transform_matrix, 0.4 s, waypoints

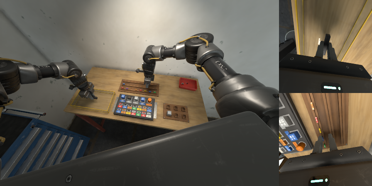R 578 -198 53, 1 -1 -100, 92 -39 1, 20. L 583 249 35, 0 0 -100, 92 -39 0, 13. Base. Head -14 56. Camera 120 -17 661, 54 -14 -83, -24 -97 0
right matrix: 0.395 0.919 0.011 0.578 0.919 -0.395 -0.005 -0.198 0.000 0.012 -1.000 0.053; gripper: 0.020
left matrix: 0.394 0.919 0.000 0.583 0.919 -0.394 0.001 0.249 0.001 0.000 -1.000 0.035; gripper: 0.013
base: 0.000 0.000 0.000
head: -0.245 0.976

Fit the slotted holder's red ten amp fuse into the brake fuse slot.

right matrix: 0.395 0.919 0.002 0.581 0.919 -0.395 -0.003 -0.144 -0.002 0.003 -1.000 0.037
left matrix: 0.394 0.919 0.001 0.583 0.919 -0.394 0.001 0.249 0.001 0.000 -1.000 0.036; gripper: 0.000
